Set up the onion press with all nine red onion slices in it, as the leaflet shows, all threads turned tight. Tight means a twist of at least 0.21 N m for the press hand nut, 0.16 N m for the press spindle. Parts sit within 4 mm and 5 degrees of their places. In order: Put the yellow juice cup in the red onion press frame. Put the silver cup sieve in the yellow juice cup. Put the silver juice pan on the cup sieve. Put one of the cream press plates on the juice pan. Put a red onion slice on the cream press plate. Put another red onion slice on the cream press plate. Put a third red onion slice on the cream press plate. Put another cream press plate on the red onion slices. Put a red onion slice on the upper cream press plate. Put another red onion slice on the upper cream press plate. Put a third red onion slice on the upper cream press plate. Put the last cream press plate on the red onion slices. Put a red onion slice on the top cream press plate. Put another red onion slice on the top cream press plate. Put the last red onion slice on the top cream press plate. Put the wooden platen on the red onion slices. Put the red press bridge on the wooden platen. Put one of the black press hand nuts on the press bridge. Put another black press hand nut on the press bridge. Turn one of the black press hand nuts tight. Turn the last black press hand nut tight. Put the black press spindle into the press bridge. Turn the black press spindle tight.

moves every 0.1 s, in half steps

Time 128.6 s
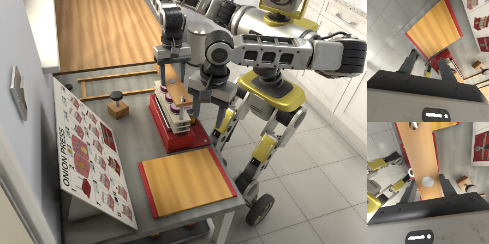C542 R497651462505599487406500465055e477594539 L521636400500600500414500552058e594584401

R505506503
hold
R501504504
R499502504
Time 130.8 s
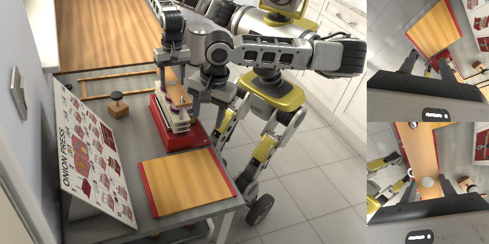C542 R497653462505599487406500466055e476595539 L521636399500600500414500552058e594584401

R502474502513498504500
R502478500509498502500
hold
hold
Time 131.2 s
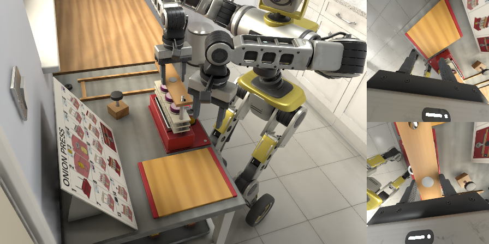C542 R497650462503600493406500466055e477592535 L521636399500600500414500552058e594584401

hold
hold
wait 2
R500504500
R500506500
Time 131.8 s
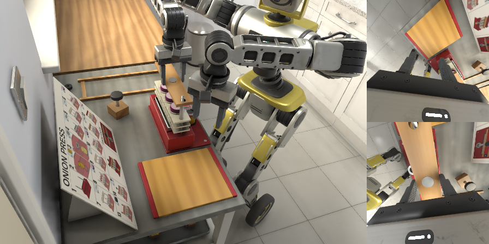C542 R497650462503600493406500466055e477592536 L521636399500600500414500552058e594584401

R502508500
R504510499502500502500
R502506502
R501502504
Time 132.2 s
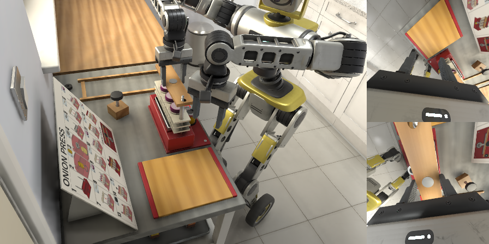C542 R498651462502600493406500466055e477593535 L521636399500600500414500552058e594584401

R499502504
R497502505
R496502503
R494500501
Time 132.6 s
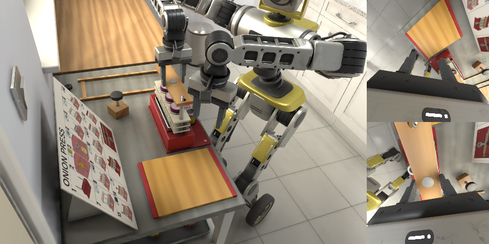C542 R497652462503600493406500466055e477593536 L521636399500600500414500552058e594584401

R494502499
R495502497
R497500496
R499500494
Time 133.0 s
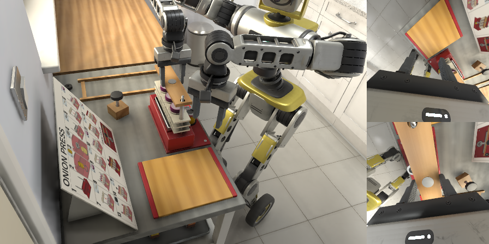C542 R497652462503600494406500466055e477593535 L521636400500600500414500552058e594584401

R501500496
R504500497
R504498499
R504498501
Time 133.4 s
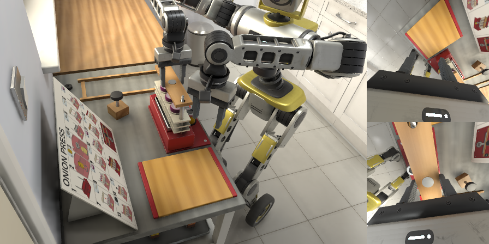C542 R497652462502600494406500466055e477593535 L521636399500600500414500552058e594584401

R505498503
hold
R501500504
R500502502
